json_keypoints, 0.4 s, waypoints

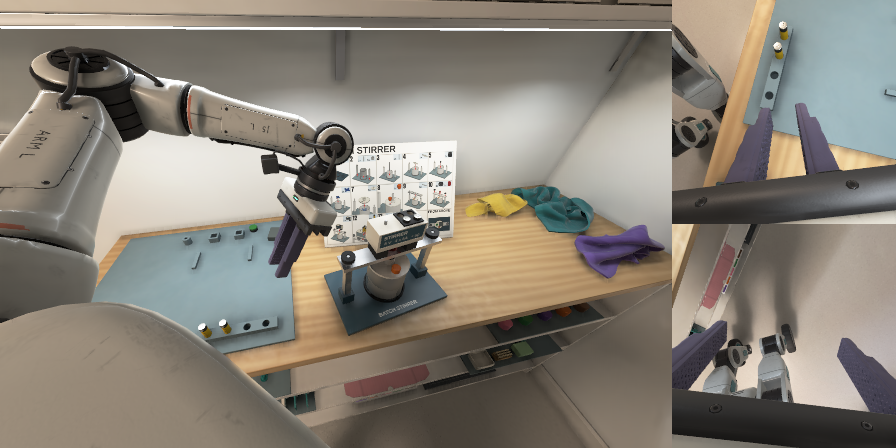R 361 -281 1129, 0 0 -100, -43 -90 0, 128. L 327 305 1000, -45 21 -87, 42 91 1, 28. Base. Head 33 40. Camera 141 46 1358, 64 42 -64, 54 -84 0
{"right": {"points": [360.5, -280.8, 1248.8, 392.1, -213.7, 1129.0, 328.9, -347.5, 1128.7]}, "left": {"points": [381.2, 279.0, 1104.4, 337.0, 326.3, 1000.6, 317.0, 282.9, 1000.3]}, "base": [0.0, 0.0, 0.000], "head": [0.575, 0.698]}

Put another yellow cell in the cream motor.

{"right": {"points": [360.3, -280.3, 1248.8, 392.0, -213.4, 1128.9, 328.8, -347.2, 1128.8]}, "left": {"points": [303.9, 355.0, 1073.6, 239.2, 359.9, 969.9, 253.3, 314.4, 969.9]}}
